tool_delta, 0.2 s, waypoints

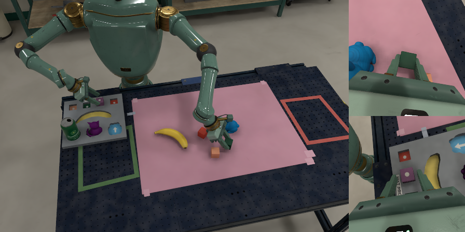R -404 1118 1041, 61 78 12, 19 0 -98, 53. L 233 1131 772, 57 80 -22, -36 0 -93, 35. Base. Camera 1170, -1 77 64, 100 1 0

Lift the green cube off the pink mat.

R511501477499502498500 L501498467501491501489 B500500500
